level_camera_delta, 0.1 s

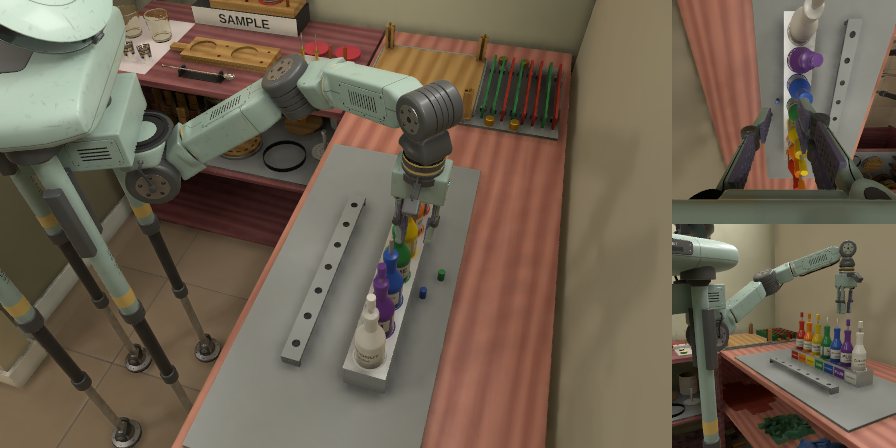R 111 687 601, 0 100 0, -95 0 32, 33. Base. Camera 981, -3 74 67, 100 4 0

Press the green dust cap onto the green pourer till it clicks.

R535529526500500499500 B500500500
